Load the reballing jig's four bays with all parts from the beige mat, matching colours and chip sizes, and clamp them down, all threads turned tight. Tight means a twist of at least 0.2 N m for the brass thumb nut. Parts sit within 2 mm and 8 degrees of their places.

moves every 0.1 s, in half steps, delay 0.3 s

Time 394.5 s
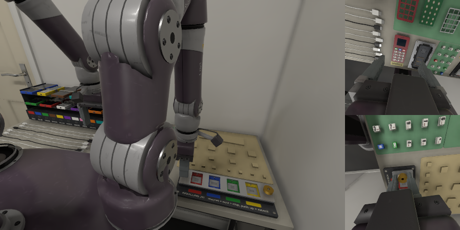C526 R512599349500600500515499599026e503474332 L433576382500600501598500479094e409466342

R500506500500508500500
R499506499500508500500
R500504497500508500490
R500502497500524500500
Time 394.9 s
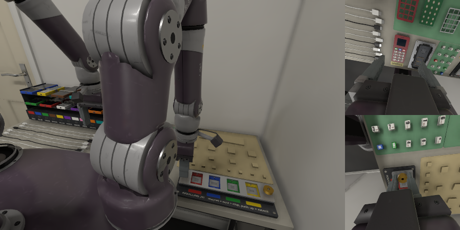C526 R512600349500600500517500599026e504475333 L433576382500600501598500479094e409466342

R500500500500548500500
R500500500500578500500
R500500500501600499500e498502493
R500500500500608500500 Le500500500
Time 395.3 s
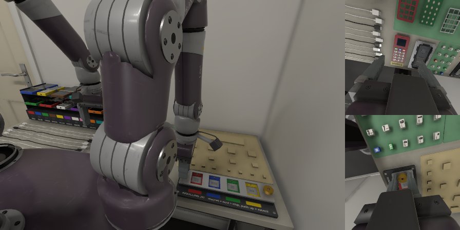C526 R512601349500600500531500595026e504476334 L433576382500600501598500479094e409466342

R500500500500612500500e500502497
R500500500500612500500 Le500498503
R500500500500612500500e500500497
R500500500500612500500
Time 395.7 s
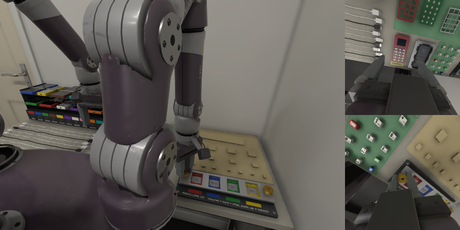C526 R511601349500600501586500552026e504476333 L433576382500600501598500479094e409467342

R500500500500612500500
R500500500500612500500e500500500
R500500500499610499500 Le502496504
R500500500499610499500e500500500
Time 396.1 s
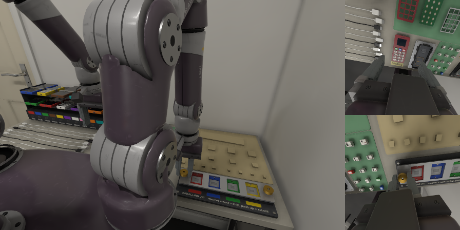C526 R511601349500600501596500472026e504476333 L433576382500600501598500479094e409467342

R501500499500612500500 Le502498504
R501500499500612500500e500502494
R501500499500612500500 Le502496504
R501500499501612499500e497504497
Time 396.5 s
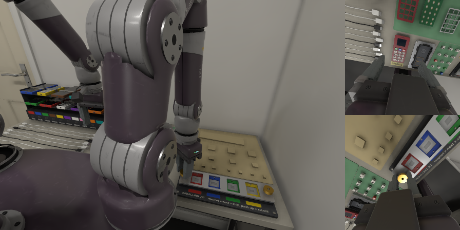C526 R511601349500600500546500411026e504476334 L433576382500600501598500479094e409467342

R501500499499612499500 Le501498501
R501500499499612499500e499504499
R501500499500608500500 Le500498503
R501500499500590500500e498502496
